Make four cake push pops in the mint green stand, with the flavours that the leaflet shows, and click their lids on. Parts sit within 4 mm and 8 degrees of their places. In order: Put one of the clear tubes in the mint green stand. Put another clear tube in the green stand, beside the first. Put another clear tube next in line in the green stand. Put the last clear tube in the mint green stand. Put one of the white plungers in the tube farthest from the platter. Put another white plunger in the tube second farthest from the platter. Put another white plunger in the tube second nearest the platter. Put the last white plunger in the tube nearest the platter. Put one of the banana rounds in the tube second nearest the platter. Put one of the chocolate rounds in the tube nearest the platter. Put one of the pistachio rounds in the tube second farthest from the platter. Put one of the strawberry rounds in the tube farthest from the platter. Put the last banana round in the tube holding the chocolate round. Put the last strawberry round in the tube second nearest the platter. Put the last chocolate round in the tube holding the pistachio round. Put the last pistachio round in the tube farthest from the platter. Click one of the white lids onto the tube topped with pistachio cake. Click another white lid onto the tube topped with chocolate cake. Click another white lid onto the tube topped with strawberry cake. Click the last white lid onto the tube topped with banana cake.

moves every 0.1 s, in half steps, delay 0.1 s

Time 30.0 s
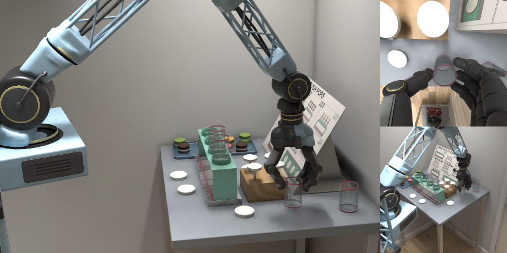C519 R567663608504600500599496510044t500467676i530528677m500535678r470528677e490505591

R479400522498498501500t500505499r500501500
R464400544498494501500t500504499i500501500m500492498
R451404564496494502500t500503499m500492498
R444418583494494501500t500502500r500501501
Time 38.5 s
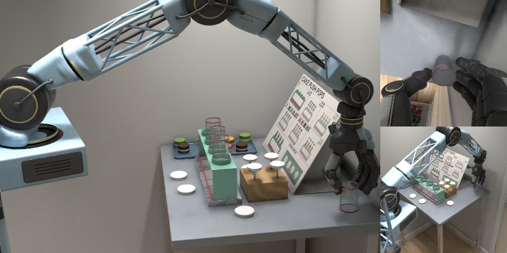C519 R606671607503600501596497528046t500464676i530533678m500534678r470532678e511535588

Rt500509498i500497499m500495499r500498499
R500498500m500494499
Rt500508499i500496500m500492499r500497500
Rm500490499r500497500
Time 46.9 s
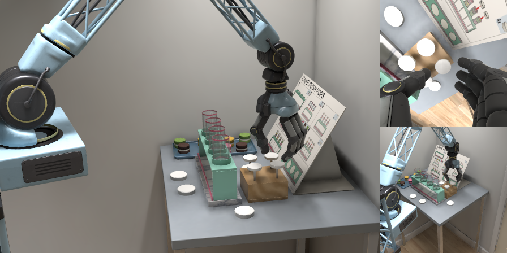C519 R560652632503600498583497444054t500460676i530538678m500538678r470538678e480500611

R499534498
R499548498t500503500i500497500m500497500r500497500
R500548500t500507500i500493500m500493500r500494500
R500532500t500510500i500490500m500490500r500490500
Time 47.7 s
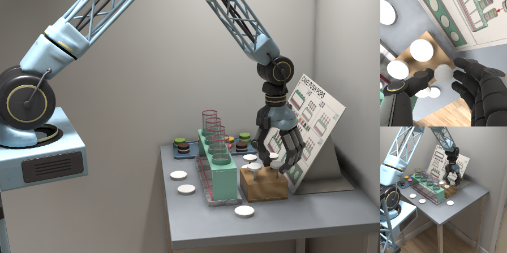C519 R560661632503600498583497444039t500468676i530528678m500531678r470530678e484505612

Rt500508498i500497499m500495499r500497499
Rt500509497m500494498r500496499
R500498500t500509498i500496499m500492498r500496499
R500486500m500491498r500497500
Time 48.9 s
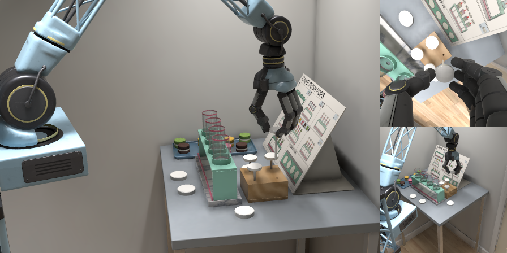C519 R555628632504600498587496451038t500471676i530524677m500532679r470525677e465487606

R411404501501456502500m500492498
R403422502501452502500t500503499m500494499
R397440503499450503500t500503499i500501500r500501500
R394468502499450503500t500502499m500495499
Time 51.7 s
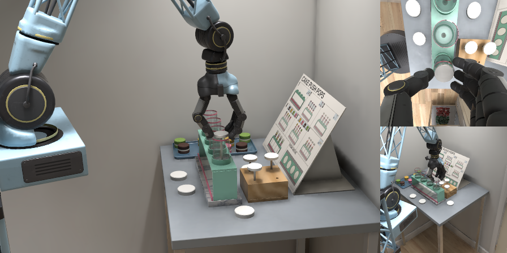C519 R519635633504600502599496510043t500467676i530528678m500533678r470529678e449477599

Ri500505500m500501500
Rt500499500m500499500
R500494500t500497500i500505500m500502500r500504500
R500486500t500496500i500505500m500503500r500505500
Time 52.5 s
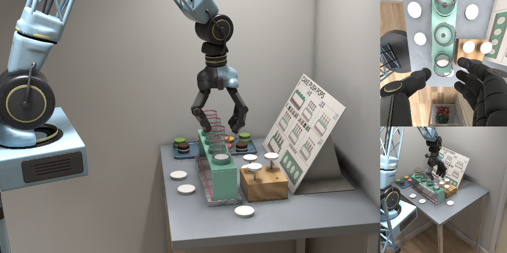C519 R520628633504600502600495506053t500461676i530537678m500537678r470537678e445475598

R556484515498552501500
R578506519498572501500
R589536514498584501500
R583562501498586501500e581554552
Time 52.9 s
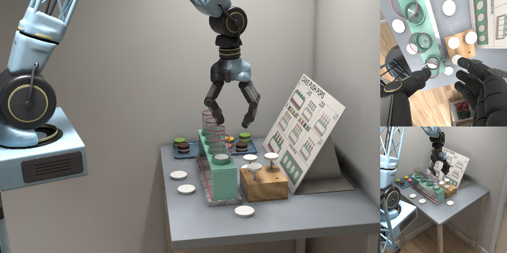C519 R535630636503600499590497457053t500461676i530537678m500538678r470537678e453480605

R562590482498576501500
R541602468500560500500
R519592464499540498500
R509566470501524497500
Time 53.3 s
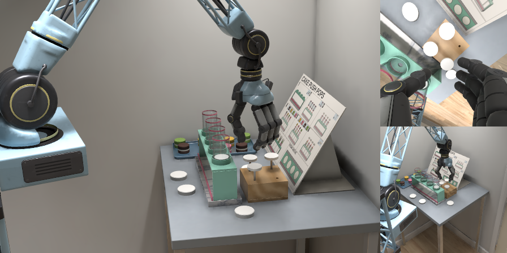C519 R543649631501600497568497427053t500461676i530537678m500538678r470537678e468491613

R500536485501510497500
hold
R499500498499500498500
hold
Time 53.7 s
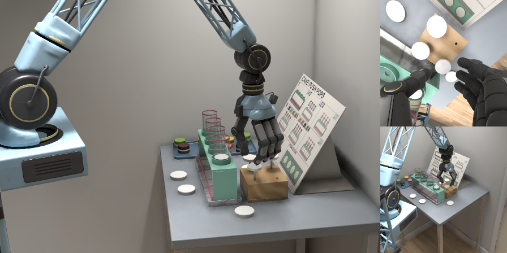C519 R543652629502600497566497425053t500461676i530537678m500538678r470537678e470493613

hold
R499524498
R499546498t500503500i500498500m500498500r500498500
R499554498t500506500i500495500m500494500r500495500
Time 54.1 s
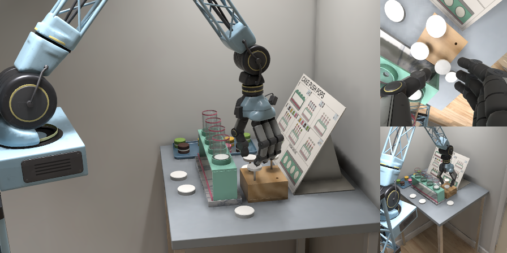C519 R543657629502600497566496425052t500462676i530536678m500537678r470537678e472495614

R500542500i500491500r500492500
R498522501t500506500i500495500m500494500r500495500
R498508501t500506500i500495500m500494500r500495500
R500500500t500502499i500499500m500499499r500499500
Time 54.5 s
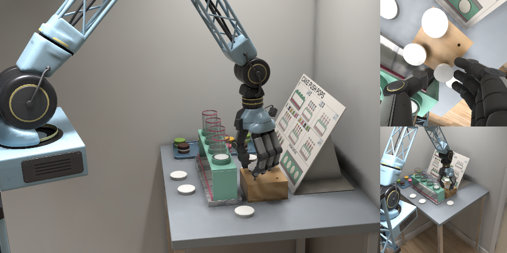C519 R543662629502600497566496425040t500467676i530530678m500531679r470530678e476498616

Rt500505499i500498500m500497499r500498500
Rt500508497i500497499m500495498r500497499
Rt500509497i500496499m500494499r500496499
hold
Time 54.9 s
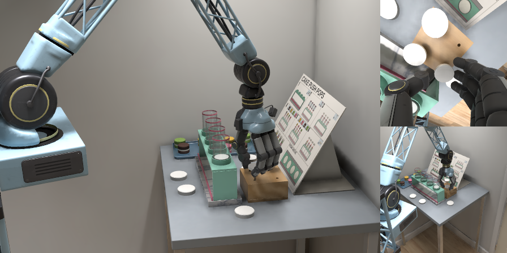C519 R543662629502600497566496425038t500470675i530527677m500531678r470527677e476498616

R500492500t500508498i500497499m500492498r500497499
R500478500r500498500
R500454500i500498500m500491498
R499430498
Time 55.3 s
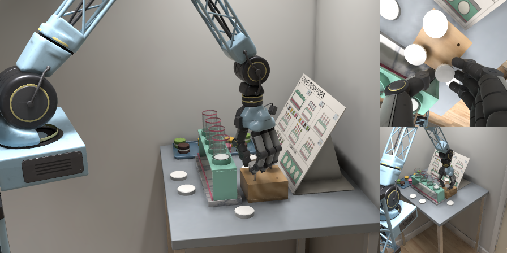C519 R543656629503600497566496425037t500471675i530524677m500532678r470525677e473495615

R499408498m500490498
R500390500
R492382508500492500500t500506499
R476384521500474500500t500505499m500491498
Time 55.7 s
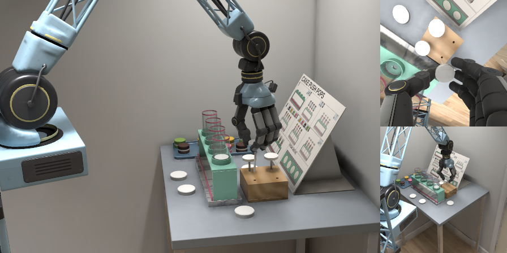C519 R543637629503600498567496426037t500471675i530523677m500532678r470524677e461485610

R460392534499458503500
R450400545499444503500t500505499i500501500m500492498r500501500
R444412552499436503500t500504499
R436428558500430500500
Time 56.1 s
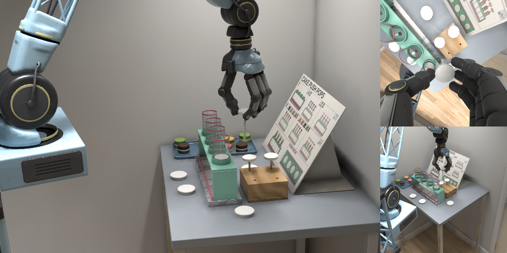C519 R532615639504600499591496459037t500471675i530524677m500532678r470525677e446476604

R433452561500428500500
R433480561499430503500
R442502553499442503500
R457514542501456502500m500491498
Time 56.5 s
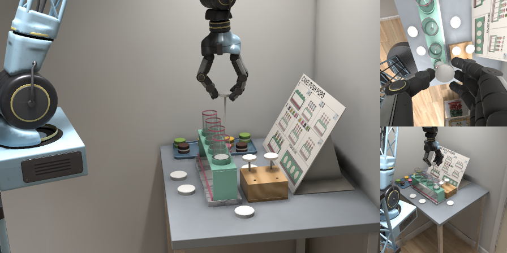C519 R520611650504600500600496498037t500471675i530524677m500532678r470525677e437472602

R473514524501474502500
R489508511501488502500
hold
hold
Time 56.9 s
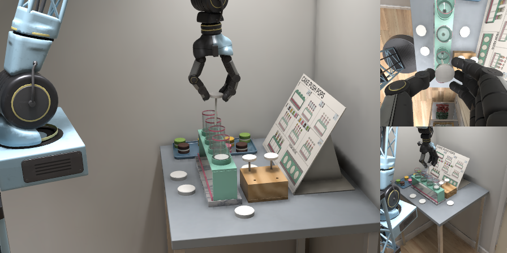C519 R517613653503600500599497511037t500471675i530524677m500532678r470525677e437473602

R499498498
hold
hold
R499514498501500497500
R499530498501500493500
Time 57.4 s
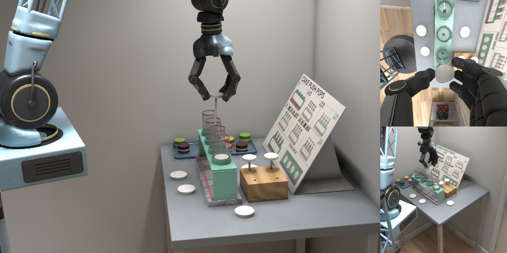C519 R517614653504600501599495511037t500471675i530524677m500532678r470525677e437473602

R497550499503500492500
R497562499504500494500
R498568496
R499566498
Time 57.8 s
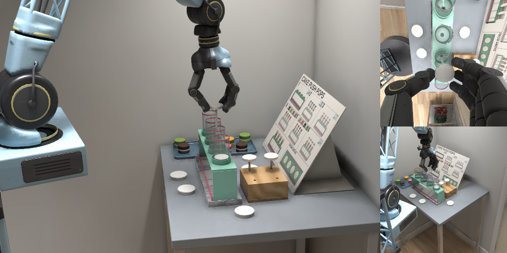C519 R517626652508600503599492511037t500471675i530524677m500532678r470525677e442475605

R500552500499500498500
R500538500t500503499m500493498
R500528500t500501500m500498500
R500522500t500499500m500501500
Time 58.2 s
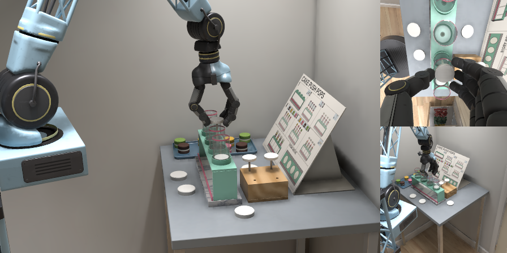C519 R517634652508600502599492510038t500470676i530524677m500532679r470525677e447478609

R500514500i500501500r500501500
Rt500499500i500502500m500501500r500502500
Rt500499500m500501500
Rt500497500i500504500m500503500r500504500
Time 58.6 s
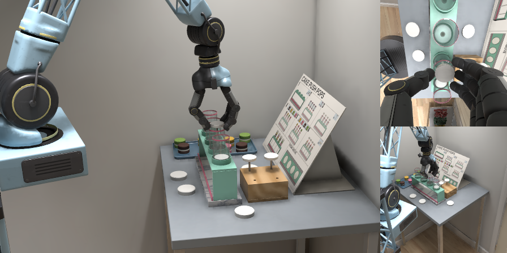C519 R517635652508600502599491511041t500469676i530526677m500533679r470527677e448478609

Rt500496500i500504500m500503500r500504500
Ri500505500r500504500
Ri500504501m500500499r500503501
Ri500504501m500498500r500503501
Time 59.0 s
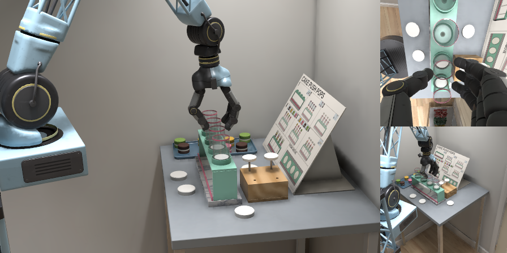C519 R517635652508600502599491511047t500465676i530532678m500535678r470532678e448478609

Rt500499500m500498500
R500496500t500496500i500505500m500501500r500505500
R500490500t500495500i500505500m500503500r500505500
R500478500
R500468500
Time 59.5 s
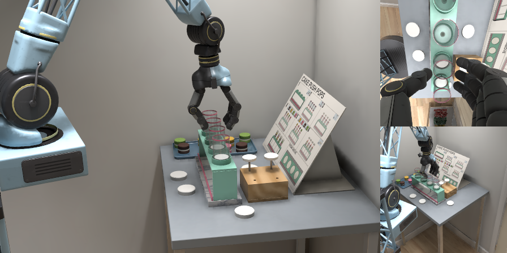C519 R517634652508600502599491511052t500461676i530537678m500537678r470537678e447477609

R506462499501494502500
R517464499498482505500
R535478496496460506500
R553498497498438505500e552520478
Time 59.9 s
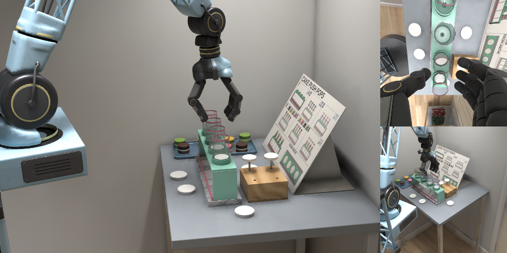C519 R520627652506600502597494524053t500460676i530537678m500537678r470537678e446477606

R563520495499422503500e571530474
R566538491499414503500
R563552489498410501500
R556570485498406501500
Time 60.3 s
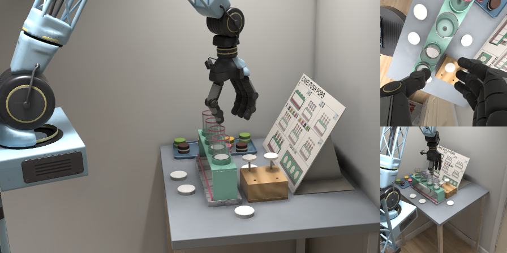C519 R532633651502600503568496573053t500460676i530537678m500537678r470537678e462484601

R550584481500404500500
R541584478500414500500
R531572480502430499500
R516544487501456497500
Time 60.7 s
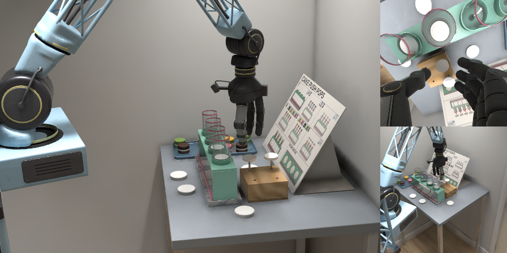C519 R540648648500600503521497598053t500460676i530537678m500537678r470537678e479495596

R506518493501480497500
R500502500
hold
hold
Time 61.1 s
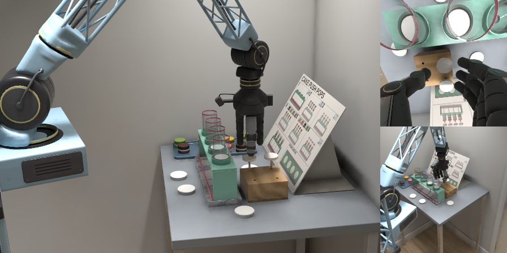C519 R541652647501600504507496600053t500460676i530537678m500537678r470537678e481497595

R499522503
R496542506t500501500i500498500m500498500r500498500
R496552506t500505500i500495500m500495500r500495500
R501542502t500508500i500492500m500495500r500492500
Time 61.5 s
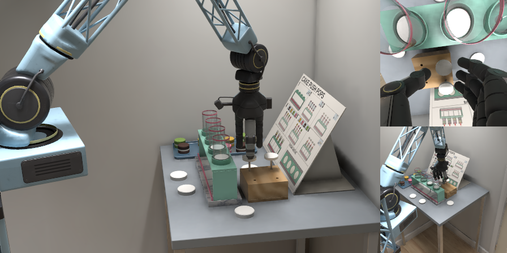C519 R541658648500600504507496600051t500461676i530536678m500536678r470536678e484500597

R500522500t500505500i500495500m500494500r500495500
R500508500t500505500i500495500m500495500r500495500
Rt500505500i500496500m500495500r500496500
Rt500503500i500499500m500499500r500499500
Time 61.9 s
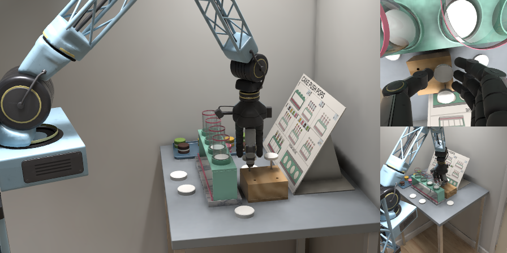C519 R541661648501600504507496600040t500467676i530530678m500530678r470530678e486502598

Rt500506498i500498499m500497498r500498499
Rt500509497i500497499m500495498r500497499
hold
R500492500t500508498i500497500m500493499r500497500
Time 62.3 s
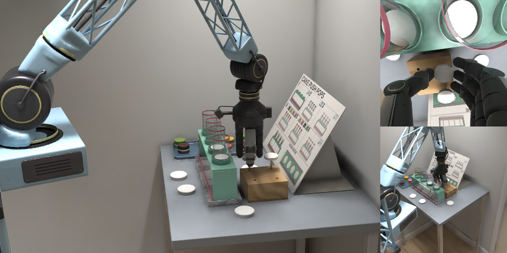C519 R541661647501600504507496600038t500470675i530527677m500531678r470527677e485502598

R500478500m500492499
R498454501i500498500r500498500
R498430501m500490498r500498500
R500408500
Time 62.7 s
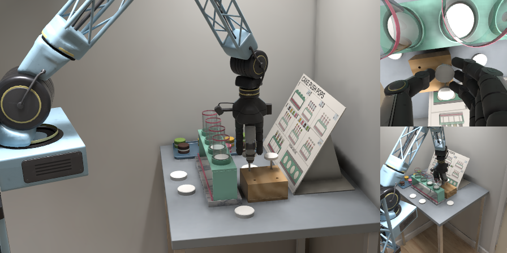C519 R541655648501600504507496600037t500471675i530524677m500532679r470524677e481497596

R500390500t500506499
R491382508499514503500t500505499m500492498
R473380524499540503500r500501500
R458392540500564500500t500504499i500501500
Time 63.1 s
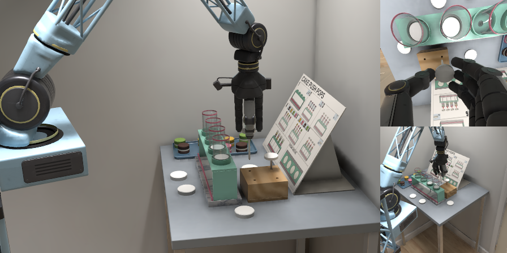C519 R539631649501600504518496598037t500471675i530524677m500532679r470523677e468486593

R449406550500580500500m500493498
R446420551501584502500t500503499r500501500
R447438553499584503500m500492498
R448454551498582501500
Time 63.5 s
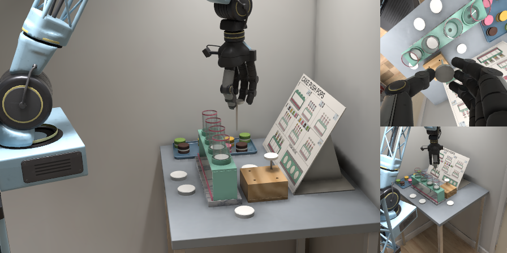C519 R530615658503600503562496578038t500470675i530525677m500531678r470524677e451478600

R448474551500580500500t500505499m500491498
R448488551500578500500t500506499i500499500r500499500
R451504547501570502500
R459512541501558502500
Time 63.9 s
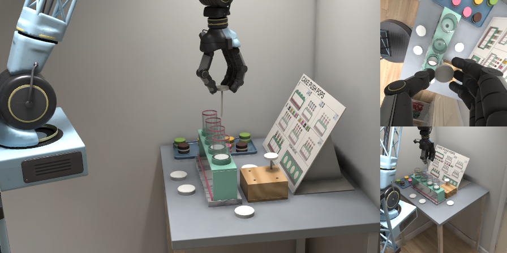C519 R518611669504600501596496528037t500470676i530524677m500531678r470524677e443476606

R472514525500540500500
R487506510t500505499m500493499
R496500502500504500500i500501500r500501500
Rt500504499m500494499
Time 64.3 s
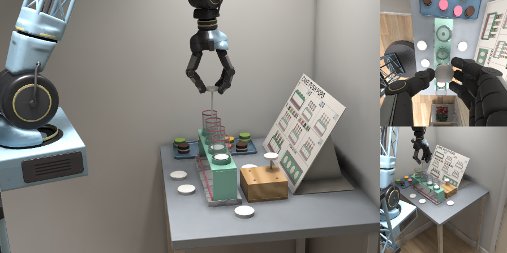C519 R515612673504600500599496511038t500470676i530524677m500531679r470524677e442476609

R502500499t500503499
hold
Rm500493498r500501500
R500508500501500497500m500492498
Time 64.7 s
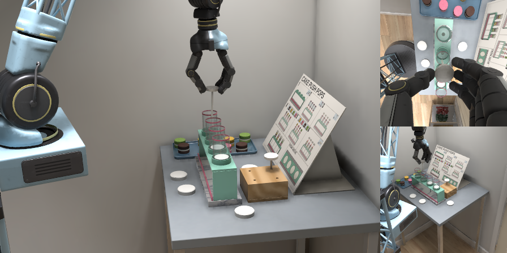C519 R515612673504600500599496511038t500470676i530525677m500531679r470524677e442476609

R498522501
R498542501502500495500t500505499r500499500
R498560501502500495500
R499568498502500495500
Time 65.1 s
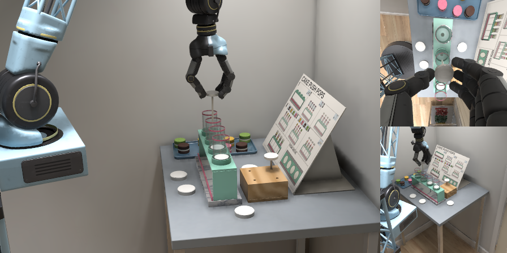C519 R515620673506600502599493511038t500470676i530525677m500531678r470524677e444477611

R500568500
R499558498
R500544500e525516513
R499530498t500502499m500497499e520512507
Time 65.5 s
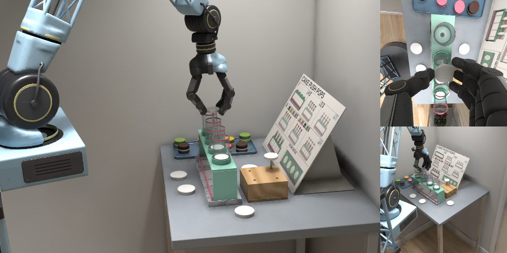C519 R515633673507600502599492511038t500470676i530525677m500531678r470524677e450481615

R499524498t500499500m500500501
R500518500i500501500m500501500r500501500
Rt500499500
Rt500499500i500502500m500501499r500502500
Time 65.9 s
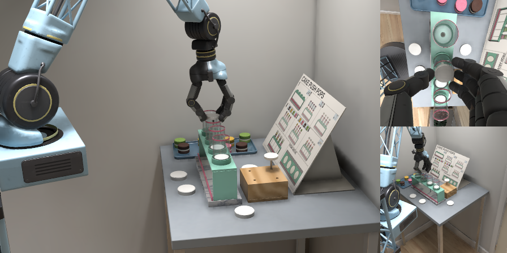C519 R515636673508600502599492511040t500469676i530525677m500533679r470525677e452482616

Rt500498500i500503500m500502500r500503500
Rt500495500i500505500m500504500r500505500
Rt500496500i500505500m500503500r500505500
Ri500505501m500501500r500505501
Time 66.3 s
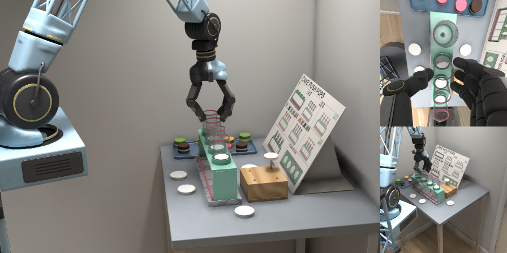C519 R515635673508600502599492511047t500465676i530530677m500536679r470529677e452482616

R499498498r500504501
R499492498t500496500i500506501m500502500r500507501
R500484500r500506500
R500472500i500504500
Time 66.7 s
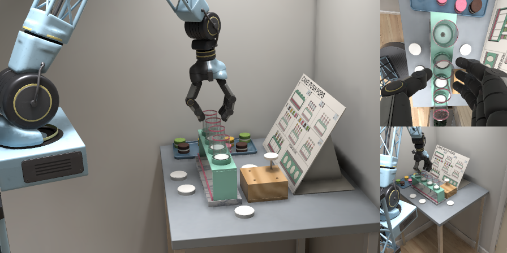C519 R515633673508600502599492511052t500462676i530536678m500537679r470536678e451482615

R502466499
R507464497499500503500
R518472492498502505500i500501500
R540488481
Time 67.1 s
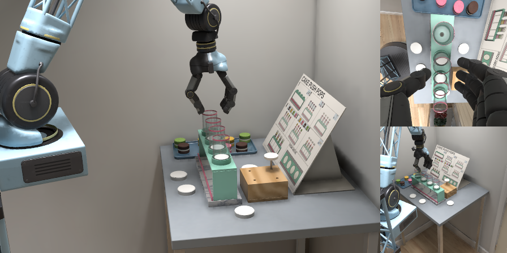C519 R516627672507600502599493510053t500461676i530537678m500537679r470537678e449480613

R564506471500502504500
R585528459499502503500
R598546450499502503500
R604564443
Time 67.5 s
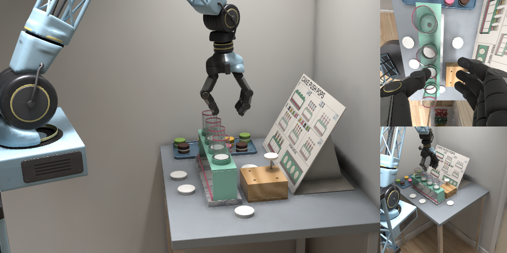C519 R534633663504600500600496509053t500461676i530537678m500538679r470537678e460485612

R606570437500500500500
R602574437500498500500
R592572441
R571558452
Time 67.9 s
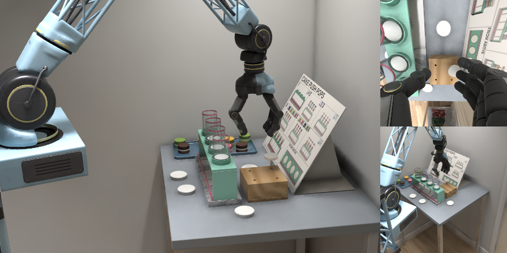C519 R551646653502600500599498510053t500461676i530537678m500538679r470537678e477497610

R549538466501498497500
R522518484
R507506495
hold
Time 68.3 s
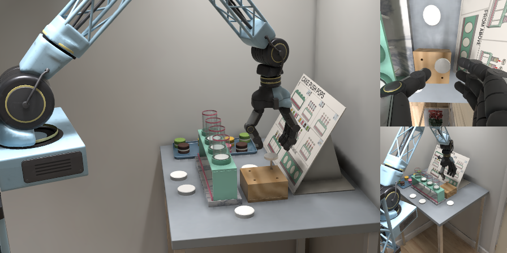C519 R558652648503600501599497511053t500461676i530537678m500538679r470537678e482501609

hold
R500502500
R498522501
R498542501t500502500i500498500m500497500r500498500
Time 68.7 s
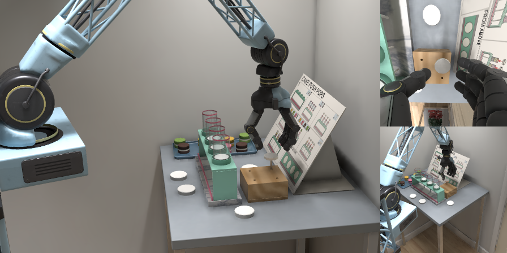C519 R558653648503600501599496511053t500461676i530537678m500538679r470537678e483502609

R498550501t500505500i500495500m500494500r500495500
R500540500i500495500r500491500
R500524500t500505500i500495500m500494500r500495500
Rt500505500i500495500m500494500r500495500
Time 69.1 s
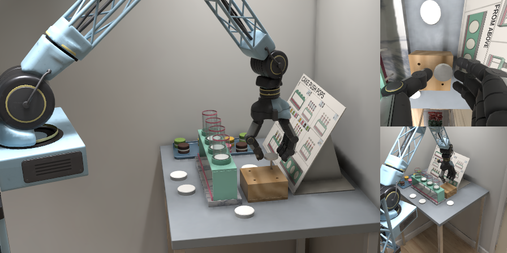C519 R558661648503600501599497511043t500465676i530533678m500532678r470531678e486506611

Rt500505500i500495500r500496500
Rt500501500i500499500m500499499r500499500
Rt500504499i500499500m500497499r500499500
Rt500507498i500498499m500494498r500498499
